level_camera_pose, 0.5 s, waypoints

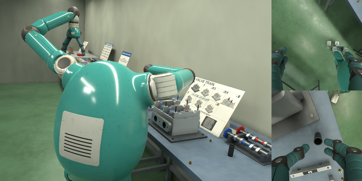R 103 453 1442, 1 100 0, -100 1 -6, 32, tips 0 -25 146, 12 24 147, -12 24 147. L -381 144 1454, 0 100 0, 93 0 -36, 126, tips 0 75 145, 12 -74 147, -12 -74 147. Base. Camera 1400, 2 24 97, 100 -7 0
R526613610501600500400501494032t500500500i500500500m500500500 L405536613500600500593500464126t500500500i500500500m500500500 B500500500

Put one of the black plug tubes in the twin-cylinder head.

R525624610500600500400500493032
